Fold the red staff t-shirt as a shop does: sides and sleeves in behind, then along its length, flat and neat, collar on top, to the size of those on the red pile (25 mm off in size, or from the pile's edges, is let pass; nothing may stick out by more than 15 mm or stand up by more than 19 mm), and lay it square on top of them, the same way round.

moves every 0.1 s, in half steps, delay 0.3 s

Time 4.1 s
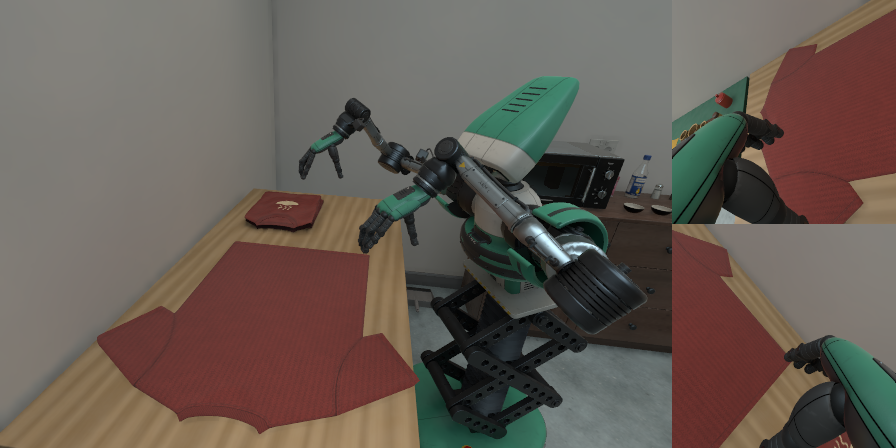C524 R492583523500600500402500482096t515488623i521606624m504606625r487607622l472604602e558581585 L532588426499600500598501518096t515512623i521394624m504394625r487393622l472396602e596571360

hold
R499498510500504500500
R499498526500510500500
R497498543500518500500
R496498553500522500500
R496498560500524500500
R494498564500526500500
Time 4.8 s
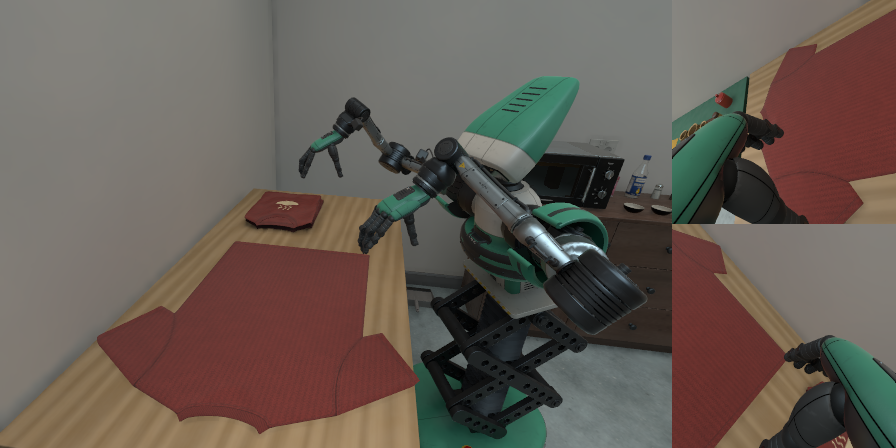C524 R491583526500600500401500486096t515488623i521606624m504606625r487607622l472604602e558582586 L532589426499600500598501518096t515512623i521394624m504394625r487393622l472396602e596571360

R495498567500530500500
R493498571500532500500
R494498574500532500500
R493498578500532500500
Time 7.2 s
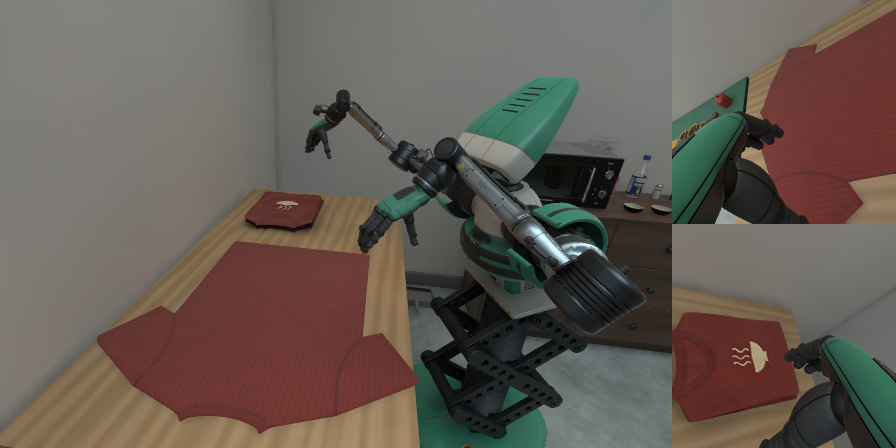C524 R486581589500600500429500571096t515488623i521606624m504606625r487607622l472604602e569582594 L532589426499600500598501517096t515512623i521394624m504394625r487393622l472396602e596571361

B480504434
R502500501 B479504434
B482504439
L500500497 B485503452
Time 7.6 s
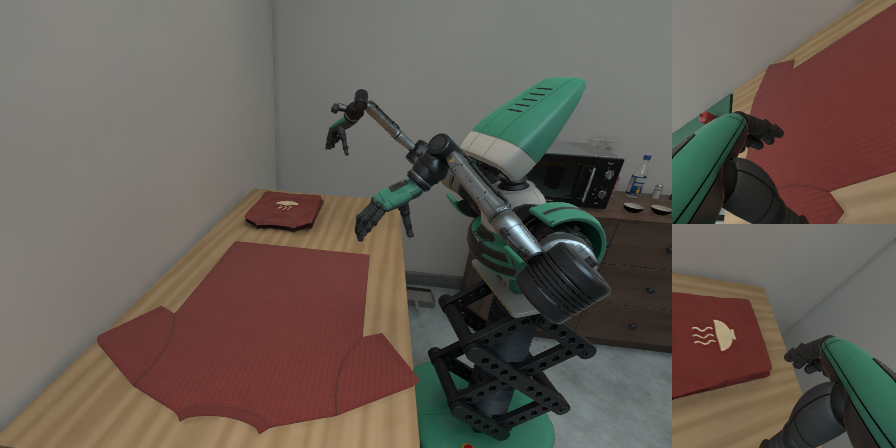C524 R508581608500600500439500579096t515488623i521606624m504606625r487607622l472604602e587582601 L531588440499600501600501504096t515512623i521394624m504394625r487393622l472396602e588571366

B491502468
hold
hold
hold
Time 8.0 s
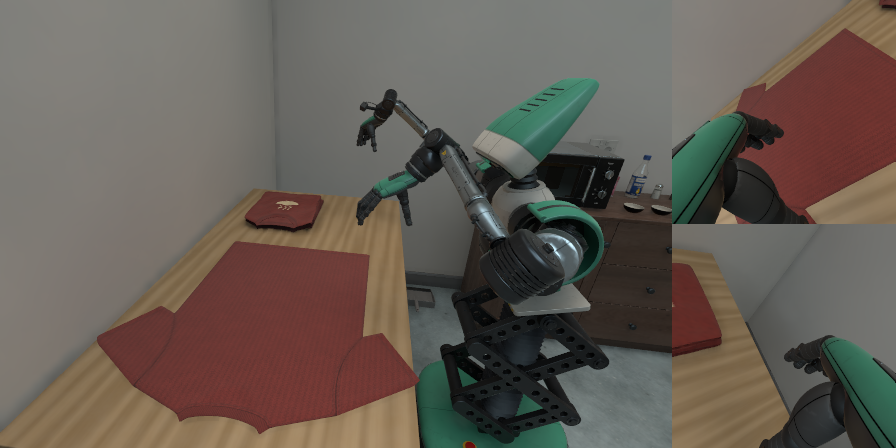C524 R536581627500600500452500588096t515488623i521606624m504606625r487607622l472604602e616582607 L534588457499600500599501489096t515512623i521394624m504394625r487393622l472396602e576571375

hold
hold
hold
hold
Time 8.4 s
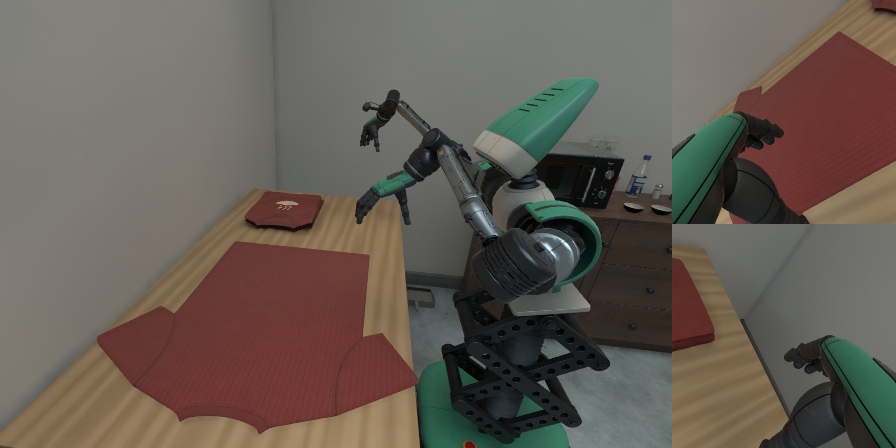C524 R538582628500600500453500588096t515488623i521606624m504606625r487607622l472604602e620582608 L533589458499600501599501487096t515512623i521394624m504394625r487393622l472396602e575571377

hold
R498502485500496500500t500501500r500498500l500499501 L497508492t500499500r500502500l500501501
R498504469500492500500t500507502i500496501m500498500r500496500l500497502 L493514483t500493502i500504501m500502500r500504500l500503502
R497508455500488500500t500502501i500498501r500498500l500499501 L491520476t500498501i500502501r500502500l500501501
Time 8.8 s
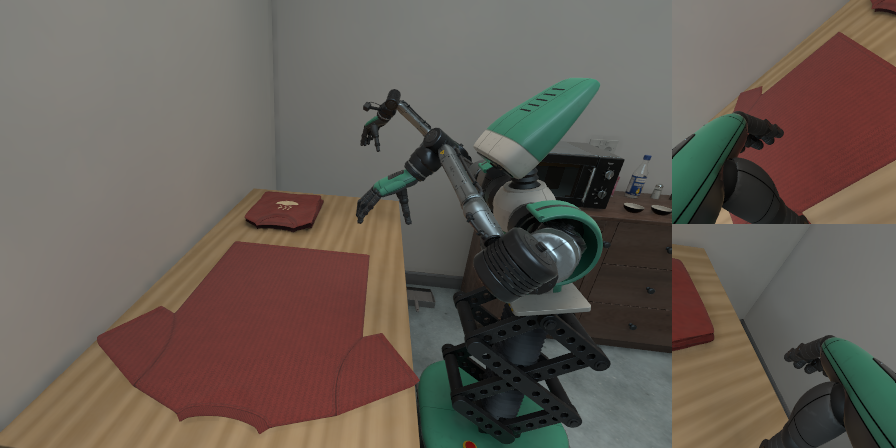C524 R538581628500600500453500588096t515488623i521606624m504606625r487607622l472604602e620582608 L533588458499600501599501487096t515512623i521394624m504394625r487393622l472396602e575571377

R497510449500486500500t500508502i500498501r500496500l500497502 L490524475t500492502i500502501r500505500l500503502
R495512445500484500500t500516503i500494502m500496501r500497500 L488526471t500484503i500506502m500504501
R495514442500484500500t500504500i500494500m500495500r500495500l500497502 L488528471t500496500i500506500m500505500r500505500l500503502
R494518437500484500500i500497500 L489530467i500503500
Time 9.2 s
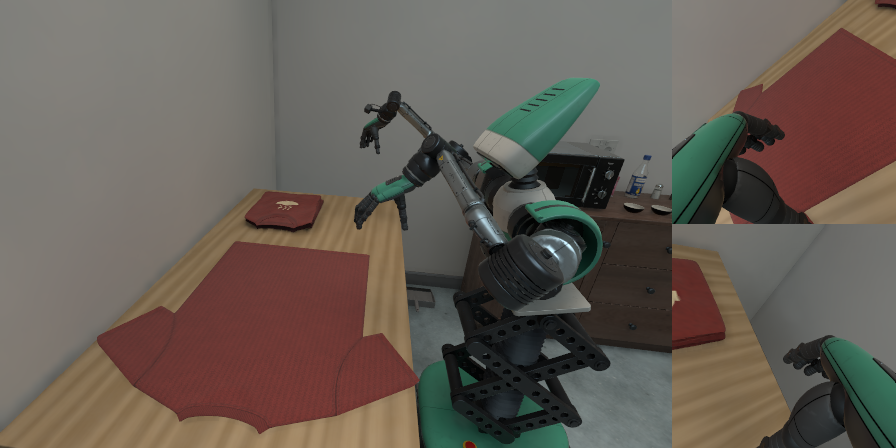C524 R537583621500600500448500585096t515492624i521603625m504605625r488604622l472602604e620582608 L532592455499600501599501487096t515508624i521397625m504395625r488396622l472398603e577573375

R494520434500482500500i500499499m500496499r500495500l500497502 L491534465i500501499m500504499r500504500l500503502
R492524430498480499500i500498500m500495500r500497500l500498501 L492534464t500502499i500502499m500505500l500502501
R492526427498480499500i500496500m500495500r500496500l500497501 L493536462i500504500m500505500r500504500l500503501
R492530424500480500500t500501499i500496500m500495500 L496538459t500499499i500504500m500505500r500503500
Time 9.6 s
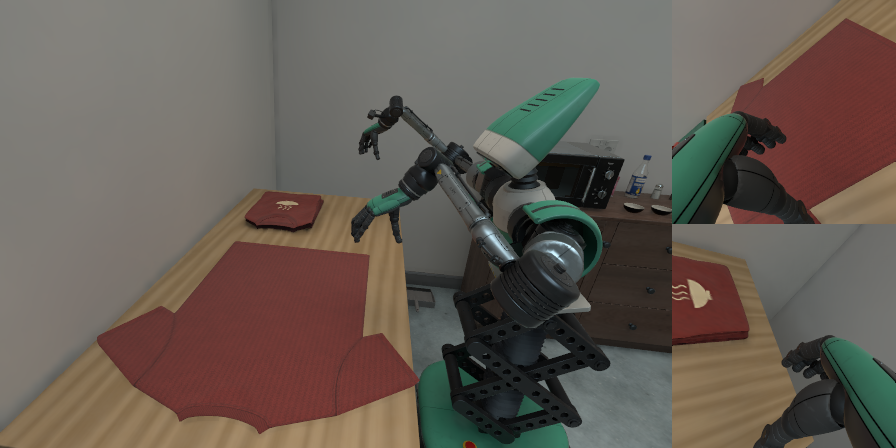C524 R536586609500600500439500579087t515497625i521598626m504600625r488599622l472598606e621584608 L529598449499600500599501487087t515503625i521402626m504400625r488401622l472402606e581577370

R492532421500478500500t500504500i500497500m500495500r500496500l500498501e496500499 L497538458t500496500i500504500m500505500r500504500l500502501
R492536421500478500500t500505500i500497500l500498501 L498538456t500495500r500503500l500502501
R493538420499478502500t500504500i500496500m500496500r500495500l500496502 L500538457501500498500t500495500i500504500m500504500r500504500l500504502
R492544418497478500500t500504500m500497500l500497501 L503540457t500496500m500503500r500503500l500503501
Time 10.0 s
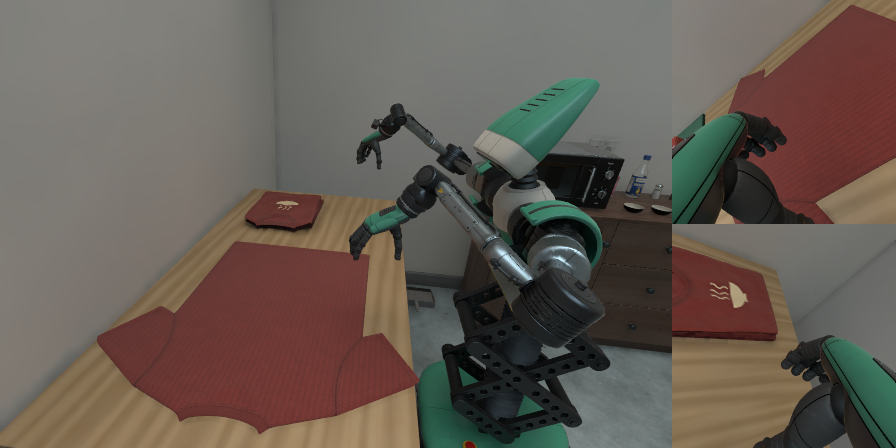C524 R535592594500600501428500569081t515497624i521593626m504594625r488594622l472595607e620585608 L528606441499600500599501487081t515503624i521406625m504406625r488406622l472405607e588582364

R492546418498478499500t500504500i500497500m500496500r500495500l500497501 L504540456t500495500i500503500m500502500r500505500l500504501
R492548418500478500500t500504500i500497500m500497500r500497500l500497501 L508540454t500483500i500510500m500505500
R492550418500478500500t500504500i500496500m500495500r500496500l500497500 L510538455t500496500i500504500r500504500l500502500
R490550420500478500500t500504500i500496500l500499500 L513538455t500498500m500502500r500503500l500500499
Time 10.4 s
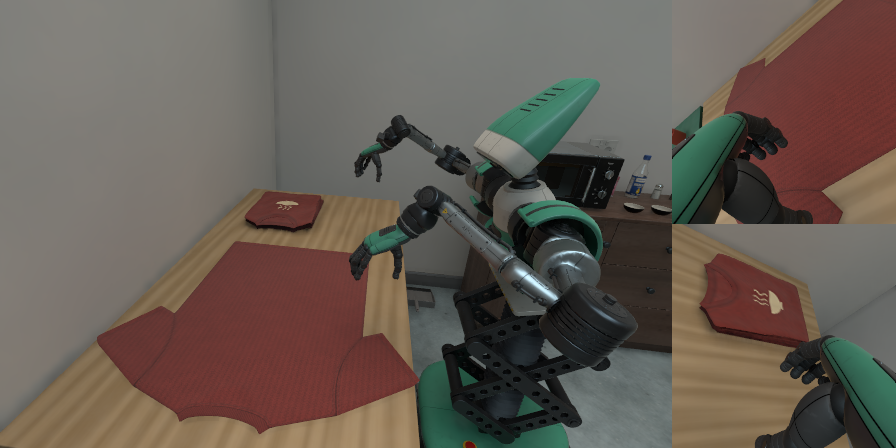C524 R533600577500600500418500557072t515503625i521589626m504589625r488589622l472591609e618586608 L528614432500600500599500487071t515497624i521411625m504411625r488410622l472409609e598585359

R492552421500478500500t500504500i500496500m500495500r500496500l500499499 L514540457t500493499i500505500m500505500r500504500l499501499
R492556424500478500500t500504500i500496500m500497500l499501499 L517538456t500499500i500502500m500502500r500502500l499496499
R491556426499478502500t500504500i500496500m500496500r500496500l499502498e472514486 L518536458t500496500i500503500r500504500l499500498
R492556430499480502500t500504500i500496500l499503498e472514486 L517534459t501487498i500508499m500506499l499500498e555508495
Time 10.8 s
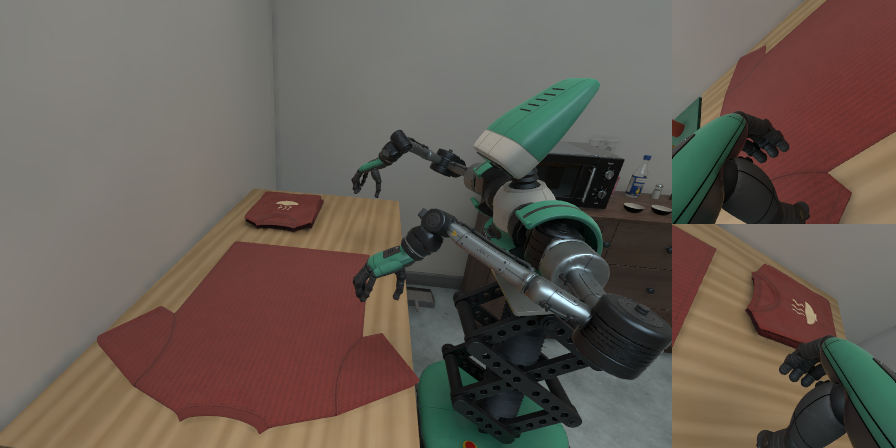C524 R531611560500600500410500543063t515507625i521585626m504585625r488585622l473584611e613589606 L531622422500600500599500487060t515490625i521416625m504414625r488415622l473416611e610587356

R494554431500482500500t500504500i500498500m500499500r500495500l500507498e468516482 L519534460t500498500i500503500m500503500l500497499
R494554434500482500500t501516498i500492499m500495499r500497500l500502500 L519532463m500505500r500504500l500500499
R493550438500484500500t500503500i500496500m500495500r500496500l500495500 L520530465t499500500i500501500m500501500r500505500l500506500
R495550445500484500500i500499500m500499500r500497500l500491500 L520528467500498500500t500501500i500501500m500502500r500502500l500501500
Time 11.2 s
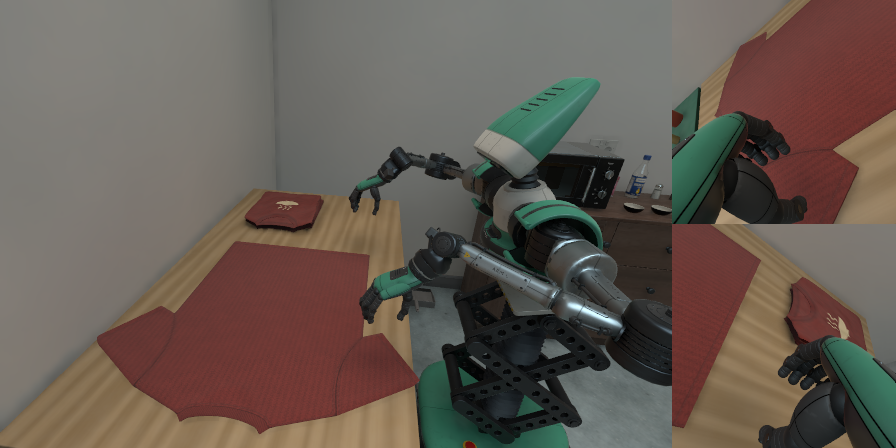C524 R530622545500600500404500530054t515512625i521580626m504580625r488581622l473585609e607592604 L534629414500600500599500487043t516480624i521423625m504419625r488419622l473417609e621588354

R494546449499486502500t500505500i500496500m500498500r500495500l500490499 L519524469t500497500i500502500r500505500l500503500
R494542455499488502500t500501500i500497500m500498500r500498500l500501500 L517522472t501487498i500507499m500504500l500505500
R496536462500490500500t500507499i500495499r500498500l500498500 L514518478t500499500i500503500l500504500
R498522477500494500500t501517496i500490498m500493499l500498500 L509512487t500493499i500505500l500504500
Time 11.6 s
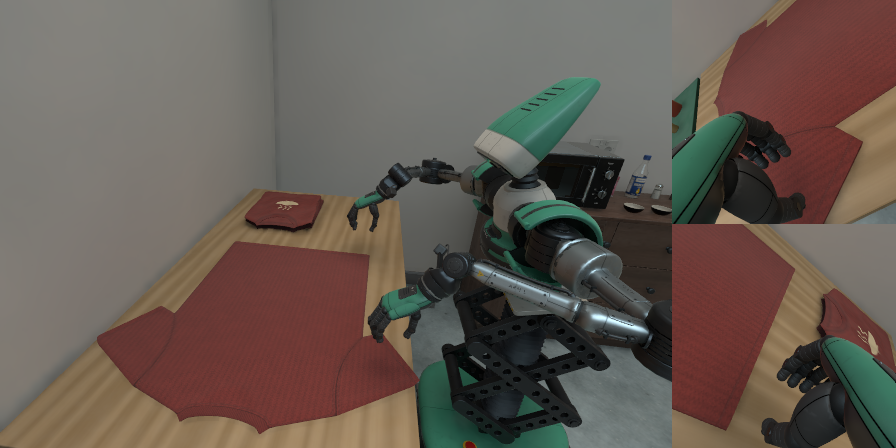C524 R529633533500600501402500518045t515517624i521577626m504577625r488577622l473581609e600597599 L538636406500600500599500488042t515480624i521424625m504422625r488422622l472418610e632588355

R499508492t499500500i500499500m499500500 L504504495t499506501i500498500m500502500
Rt499495501i500503501m500499500 Li500498500
Rm500502501 Li500498500
hold
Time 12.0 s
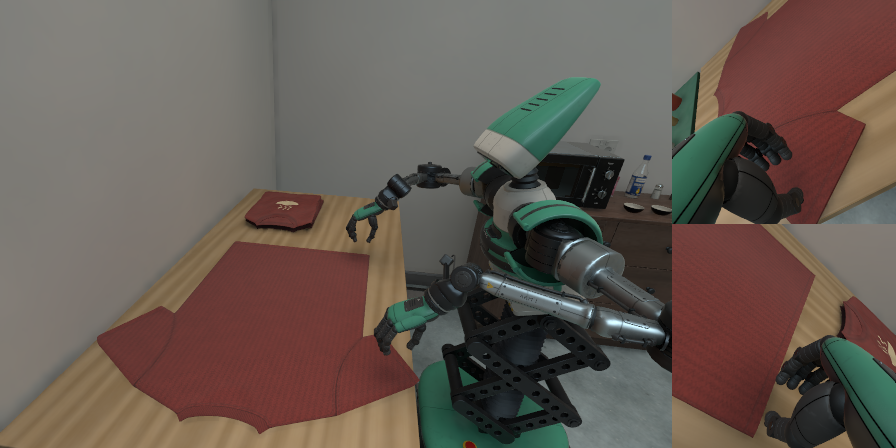C524 R528639526500600500401500513026t516530623i521568624m504572625r488574622l473577609e597601596 L541639402500600500599500488032t515475624i521429625m504426625r488426622l472423609e638588356

hold
R500506500 L501508498
R500516500 L500518497
R500526500 L500526497e500506500
R498530499e502504501 L498528496
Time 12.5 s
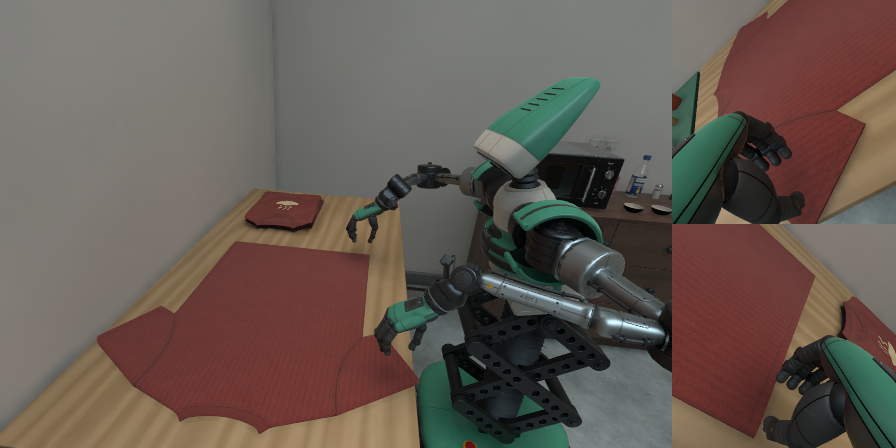C524 R528639526500600500401500513038t515521624i521573626m504574625r488574622l473576609e597601596 L541639403500600500599500488037t515479624i521427625m504427625r488426622l473424609e638588356

R498530499500498500500 L498530496
R497528500 L498530496
R500528500 L500526497501500498500
R500522500 L500520497
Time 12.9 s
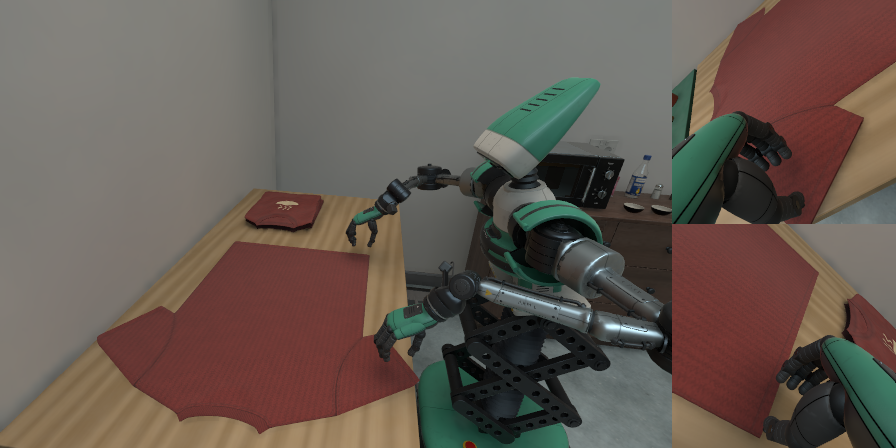C524 R528644526500600500401500513038t515521624i521573626m504574625r488574622l473576609e597603596 L541644402500600500599500488037t515479624i521427625m504427625r488426622l473424609e638588356

R500512500 L501514498
hold
hold
hold
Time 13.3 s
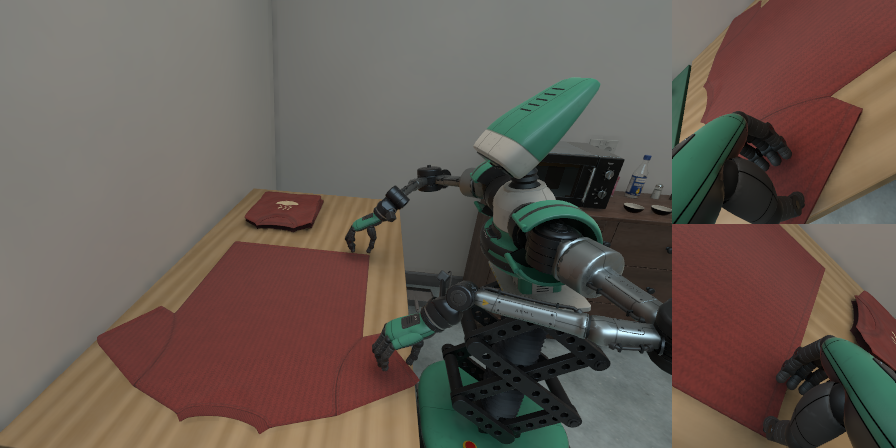C524 R528649526500600500401500512038t515521624i521573626m504574625r488574622l473576609e597604596 L540649401501600500599499488037t515479624i521427625m504427625r488426622l473424609e637588355

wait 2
R501502498 L500500500
R500504500 L500502500
R500506500 L500504500
R500506500 L501506498
R500506500 L501506498
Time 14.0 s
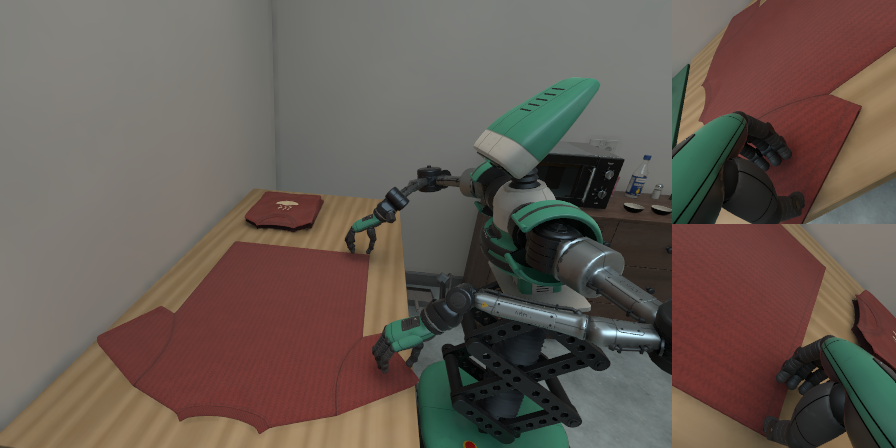C524 R528650526500600500401500512038t515521624i521573626m504574625r488574622l473576609e598604596 L541650401500600500599500488037t515479624i521427625m504427625r488426622l473424609e637588355

R500506500 L500506500
R500506500 L500504500
R500506500 L500504500
R500506500 L500504500
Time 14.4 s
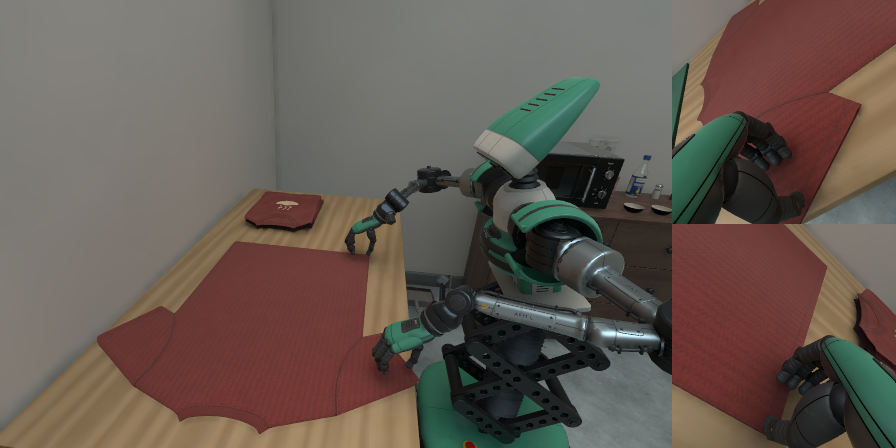C524 R528651526500600500401500512038t515521624i521573626m504574625r488574622l473576609e598605596 L541651401501600500599500488037t515479624i521427625m504427625r488426622l473424609e637588355

R500506500 L500506500
R500506500
R500504500 L500504500
hold
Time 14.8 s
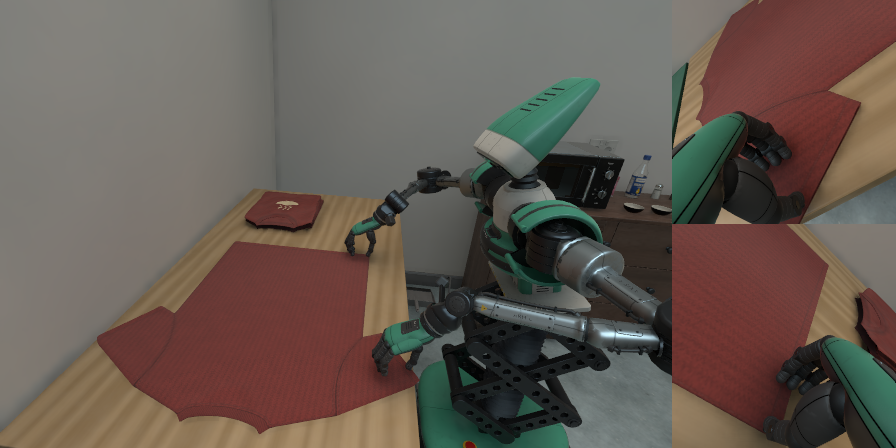C524 R528653526500600500401500512038t515521624i521573626m504574625r488574622l473576609e598605596 L541652401501600500599500488037t515479624i521427625m504427625r488426622l473424609e637588355

hold
hold
R500502500 L500502500
R500504500m500499500
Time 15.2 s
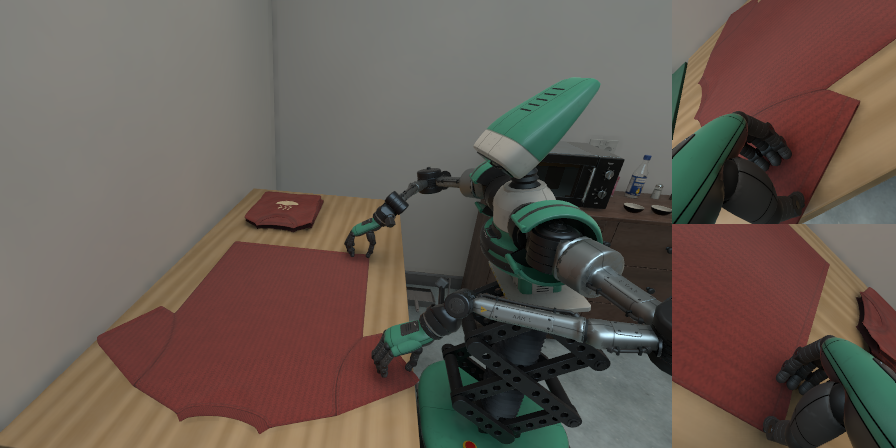C524 R528653526500600500401500512038t515521624i521573626m504574625r488574622l473576609e598606596 L540653401500600500599500488037t515479624i521427625m504427625r488426622l473424609e636588355

R500506500 L500504500m499500501
hold
R503506500i501500500 L500504500t501501500
L501506498m500499501
Li501499501
R500508500t501500500i500501500
hold
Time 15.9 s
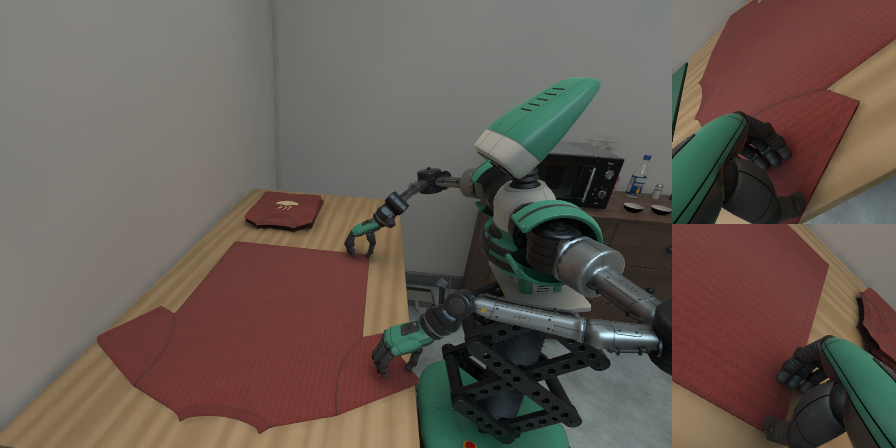C524 R528654526499600500401499512038t515520624i521573625m504573625r488574622l473576609e598606596 L540653401500600500599500488037t515479624i521427625m504427625r488426622l473424609e636588355

L500506500
Li500499500
Lm500499500
R500506500
Rm500501500
L500504500m500498501
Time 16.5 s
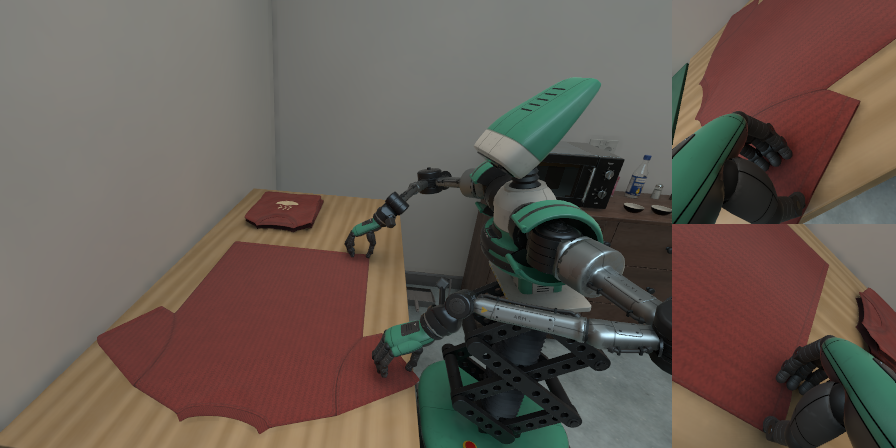C524 R528654526499600500401499512038t515520624i521573625m504573625r488574622l473576609e598606596 L541653401500600500599500488038t515480624i521427626m504427625r488426622l473424609e636588355

Li500498500
Lt500501501
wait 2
Rt501503500i500499500r500495500l500495500 Lt500496499i500502500m500501500r500505500l500505500
Rt501512498i500494499m500498500r500494500l500494500 L497506500t501489497i500506499m500503499r500506500l500506500
R497508500t502524494i499488498m500494499 Lt502479495i500511498m500506499l500506500
R494508500t503534487i499481495m500490497r500497500l500497500 L497504500t503472491i500515496m500508498r500503500
R497506500t503529488i499482495m500490498r500497500l500497500 L497504500t503472489i499517496m500509498r500502500l500502500
R499504502t502516493m500492499r500495500l500495500 L497504500t502482492m500508498r500504500l500504500
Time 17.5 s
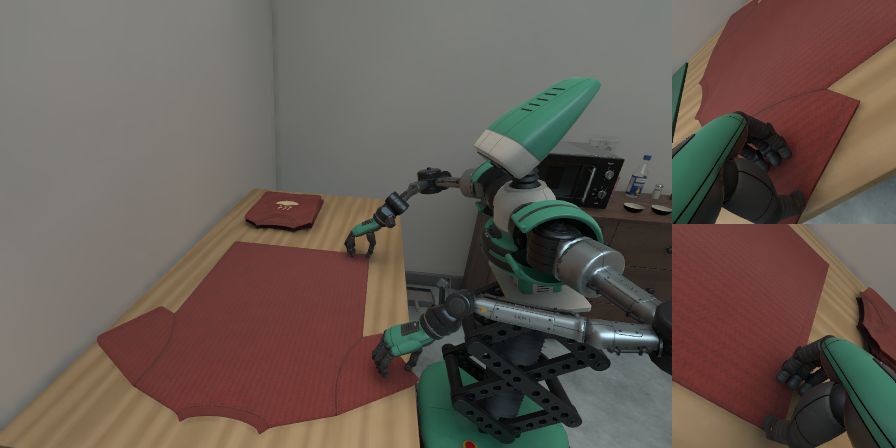C524 R528654526499600500401499512035t515523624i521572625m504573625r488571622l473573609e598606596 L540653401500600500599500488033t515476624i521428625m504428625r488430622l472428609e636588355

R499504502t501510497i500489497r500495500l500495500 L496504502t501490496i499510497m500506499r500505500l500505500
R496506502t501508498m500496500r500495500l500495500 Lt501492498i500510498m500504500r500505500l500505500
Rt501509497i500488497m500496500r500496500l500496500 L494504500t501491497i500510497m500503500r500504500l500504500
R494508500t500507497r500496500l500496500 Lt500493497r500504500l500504500
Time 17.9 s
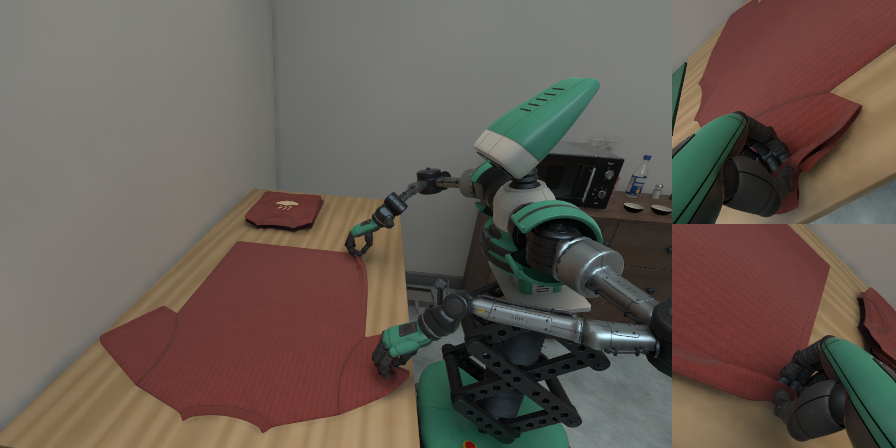C524 R527654526500600500401500512000t517548617i520562623m504563623r488566622l472568609e598606596 L540654401500600500599500488000t517453618i520439623m504437623r488434622l472432610e635588355

R494508500t501510496i500486496m500495499l500497500 L494506500t501489495i500512496m500504499r500504500
R494508500i500487496r500497500l500497500 L494506500t501491497i500511497m500503500l500503500
R496508502t502517492i500483494m500494498 L494506500t502483492i499515495m500505499
R493508502t502518491m501493498r500498500l500498500 L494506500t502481490i499517494m500506498r500501500
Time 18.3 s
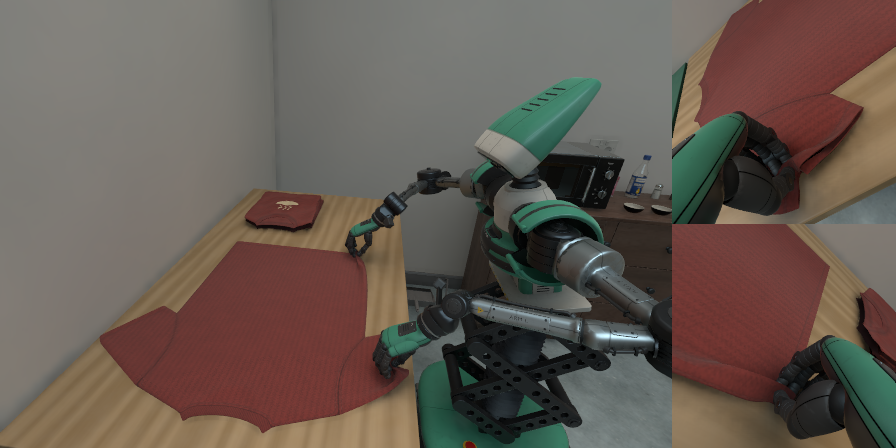C524 R526654526499600500401499512000t517547619i520561624m504561624r488560622l472562609e597606596 L539654401500600500599500488000t517453619i521439624m504441623r488439622l472438610e634588355

Rt502519490i499482493 L494506500t502479489i499518493r500502500l500502500
R494508500t501520490i498481493m501494498r500498500l500498500 L493506499m501506498
R494508500t501520489i498480492m500494497 L494506500i499519493m501506498r500502500
R493508502t501521489m500493498r500498500l500498500 L494506500t502478488i499520492m501507498l500501500
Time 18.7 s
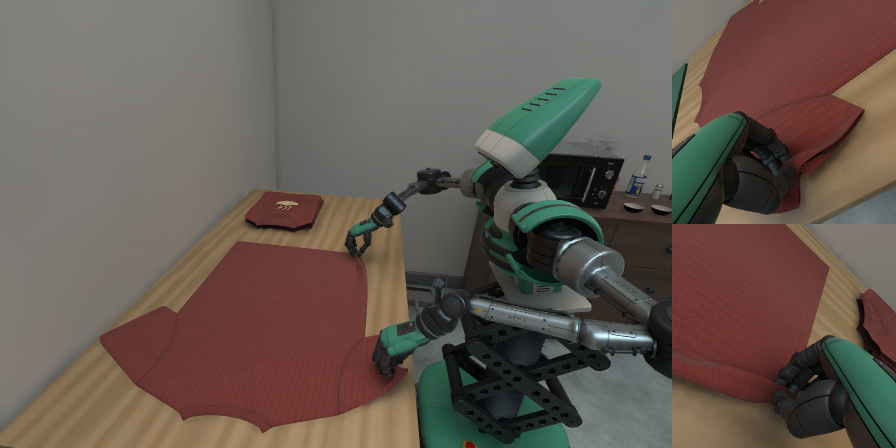C524 R526654526499600500401499512000t518547619i522560625m504558623r488558622l472559609e597606595 L538653402500600501599500488000t517453619i521440625m504443623r488442622l472441610e634588355

Ri499479492 L494506500r500502500l500501500
R496506502 Li499521492m500507497l500502500
Rt502522488m500493497r500499500l500499500 Lt502477488m500507497
Ri499478491m500492497r500498500l500498500 Lr500501500
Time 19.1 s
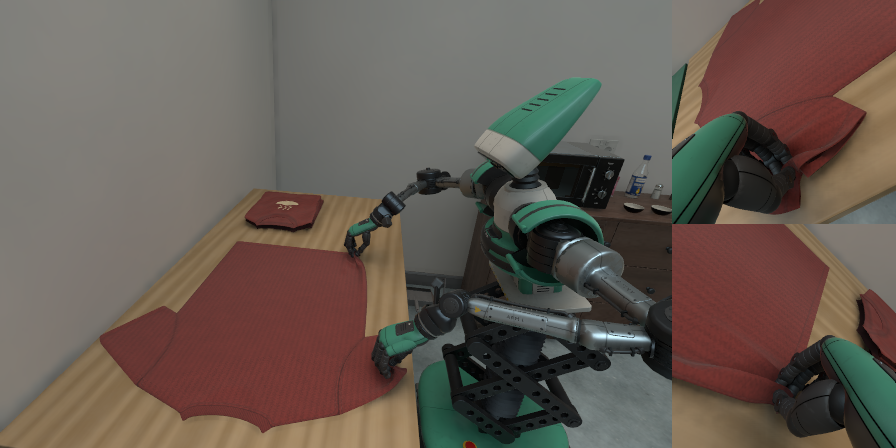C524 R525654526499600500401499512000t518548619i521561625m504557623r488556622l472557609e597606595 L538653402500600501599500488000t517453620i521440625m504444624r488444622l472442610e633588355

R499508502 Lt502476487i498521491m500507497r500501500l500501500
Rt502523487 L497506500t502475486i498522491m500508497r500502500l500502500
Ri497477491r500499500 L498506499
hold
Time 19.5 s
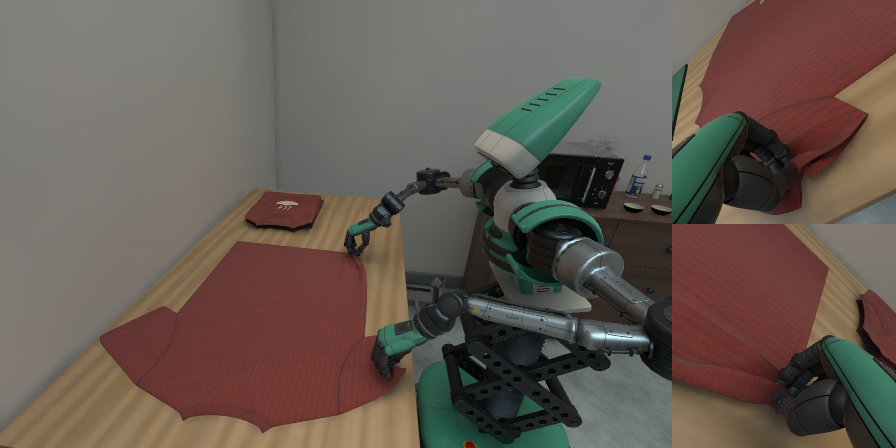C524 R525654526499600500401499512000t518548620i522560626m504555624r488554622l472556609e597606595 L537653402500600501599500488000t518453620i522440626m504445624r488446622l472444610e632588355

Rt502524487m501494497l500499500 Li501523491
Rt503524487i503476490m501494497r500499500 Lm501508496
Lr500501500
Ll501501500
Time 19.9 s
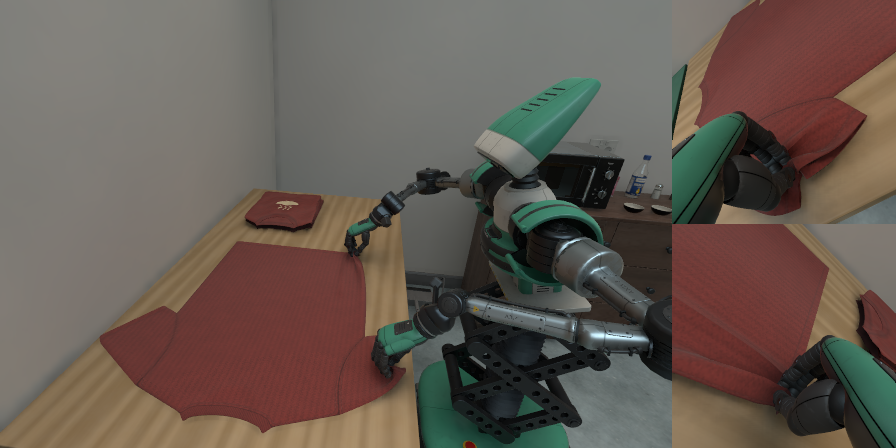C524 R524654526499600500401499511000t517548620i516561626m503554623r488553622l472555609e597606595 L537653402500600501599500487000t516453621i519440626m503445624r488448622l472446610e632588355

Rt503524486
Rm501493497
hold
Ri503475490
hold
Li503523490
Rr500499500l501499500
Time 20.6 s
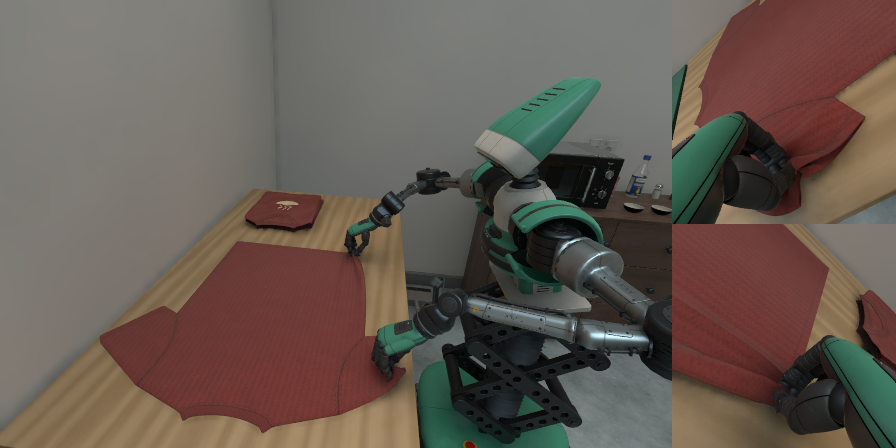C524 R524654526499600500401499511000t517548620i516561626m504554624r488552622l472554609e597606595 L537653402500600501599500487000t516453621i517440626m503446624r488449622l473447610e632588355

Rt500525486
Lt500475485
hold
Rm500493497 Lr500501500
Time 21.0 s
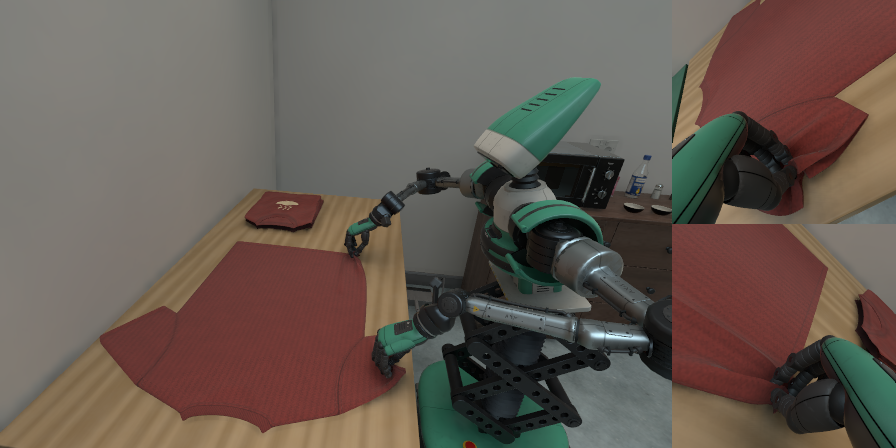C524 R524654526499600500401499512000t520548620i526560626m504553624r488552622l472554609e597606595 L537653402500600500599500488000t520452621i523440626m504450622r488449622l473447610e632588355

Lt501476486
Rl500499500 Li494522491
Rr500499500
Ri493476490 Lm500502500l500501500
hold
Rt500525485 Li493523490
Lm501503499r500501500
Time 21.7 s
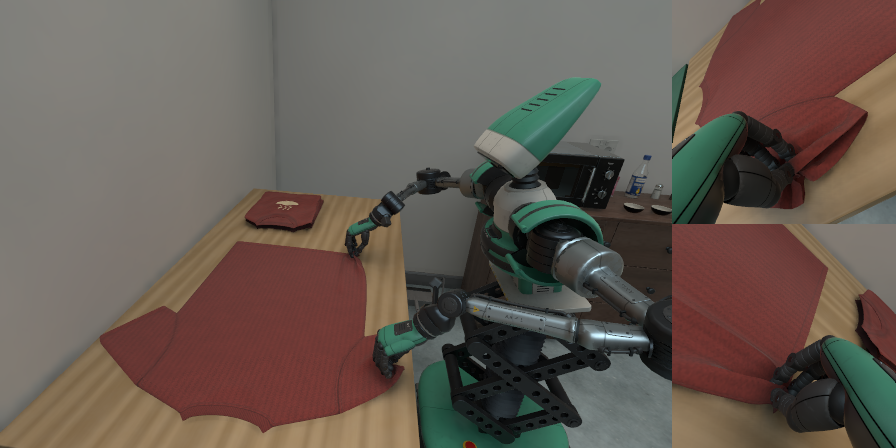C524 R524654526499600500401499512000t520549621i526560626m503552624r488551622l473552609e597606595 L537653402500600501599500488000t518449620i526441626m504452621r488450622l473447610e632588355

Rt500526485i490479491m501493497 Ll500501500
Lt503478487
Ri491478490
Ri494476489l500499500
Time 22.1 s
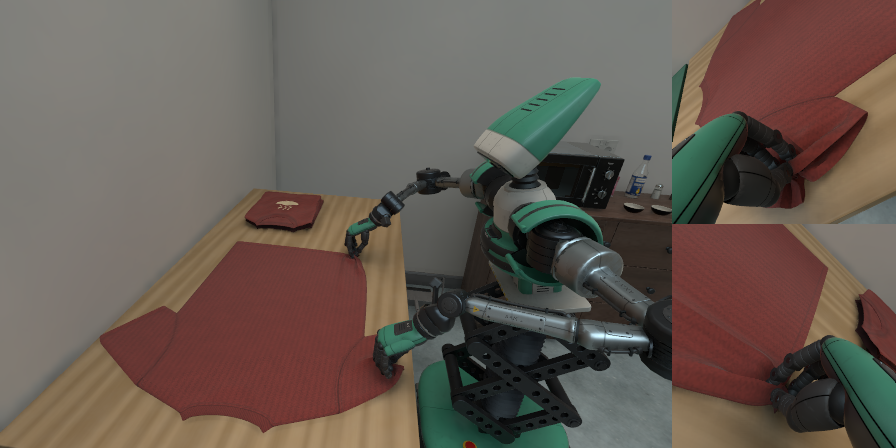C524 R524654526499600500401499512000t520549621i530557626m503552624r488550622l473552609e597606595 L537653402500600501599500488000t517448619i527442626m504452622r488450622l473448610e632588355

Ri496475489
hold
hold
R499508502501502496500 L499502502498500499500
R497504503r500499500 L497498503
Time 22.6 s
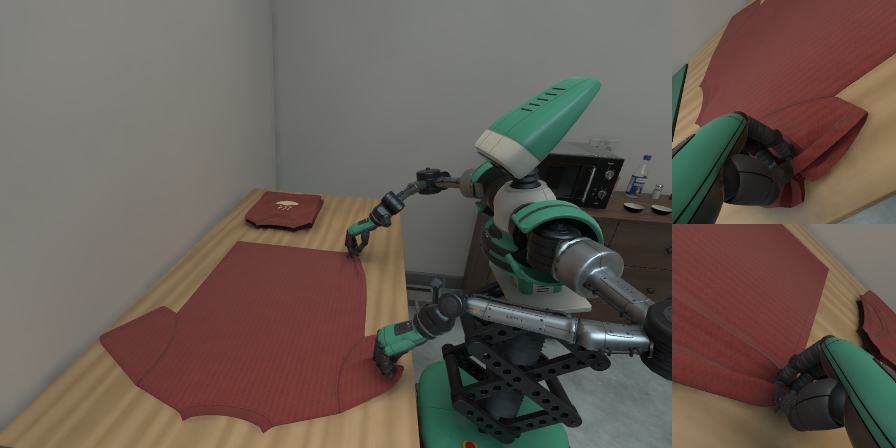C524 R524653526499600500401499511000t517550621i522560627m503552624r488550622l473551609e597606595 L537653401500600501599500488000t517447619i527442626m505452623r488451622l473449610e632588355

R497502503 L493490502
R497496503m502492496 L490480502
R497492503i498474489 L487472502
R496488502 L485468502
R494486500 L482464503
